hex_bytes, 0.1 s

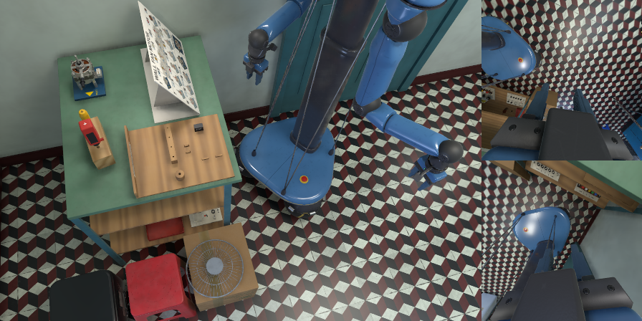R 108 1280 1056, 0 100 0, -75 0 66, 37. L 703 1257 580, 0 100 0, 40 0 -92, 50. Base. Camera 1356, 4 89 46, 100 -4 0

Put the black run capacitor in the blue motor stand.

8008008008008008009BD8008008008008008007847FE7E8757
